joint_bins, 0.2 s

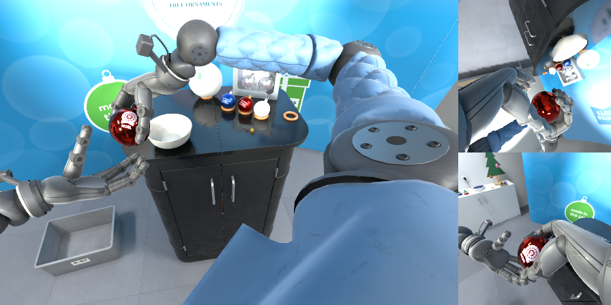R joints 73 76 -63 124 82 -55 70, 465 -244 1180, -3 61 -79, 99 -11 -11, 71, tips 16 3 124, 28 90 125, 6 91 124, -16 85 121. L joints 63 7 -72 73 135 -44 115, 469 -202 1156, -5 -87 49, 30 45 84, 96, tips 17 13 122, 29 -106 123, 6 -107 125, -18 -107 121. Torso joints 462. Head -54 44. Camera 81 -67 1470, 42 -58 -70, -81 -59 0

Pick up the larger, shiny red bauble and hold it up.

128 128 128 128 128 128 128 149 128 128 128 128 128 128 128 128 128 128 128 128 134 114 127 119 125 132 134 255 128 128 128 128 128 128 128 128 128 128 128 128 128 128 128
